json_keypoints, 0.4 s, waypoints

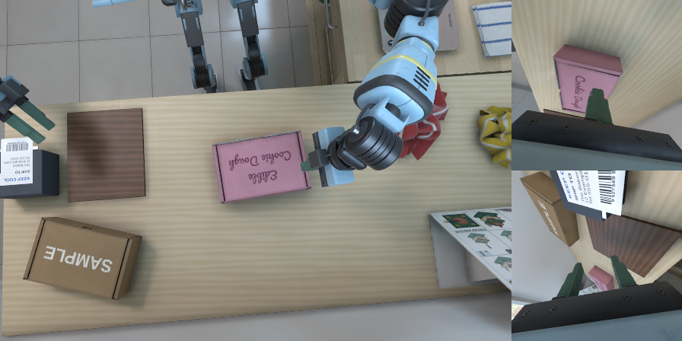R 422 -456 133, 66 42 -62, -69 2 -72, 51. L 623 113 136, -2 -38 -93, 100 -5 0, 0. Base. Camera 695 -34 860, -12 4 -99, 21 98 2
{"right": {"points": [342.4, -506.9, 207.3, 446.4, -457.0, 159.0, 397.5, -455.2, 107.6]}, "left": {"points": [626.0, 158.4, 246.7, 633.4, 112.7, 135.5, 613.4, 113.7, 135.6]}, "base": [0.0, 0.0, 0.000]}

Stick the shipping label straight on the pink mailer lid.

{"right": {"points": [285.0, -604.5, 190.2, 392.7, -550.3, 162.8, 361.7, -547.6, 111.5]}, "left": {"points": [626.1, 158.0, 246.6, 633.4, 112.6, 135.3, 613.5, 113.6, 135.4]}, "base": [0.0, -0.1, 0.000]}
